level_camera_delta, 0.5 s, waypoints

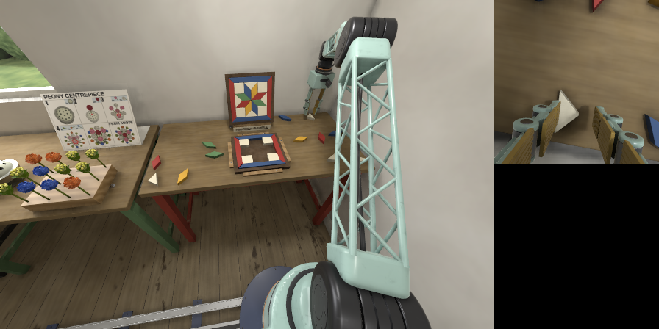R 429 585 1013, -1 100 -2, -98 -1 -19, 52. Base. Camera 652, 0 75 67, 100 0 0

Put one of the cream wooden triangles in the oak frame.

R511511511502500499500 B500500500
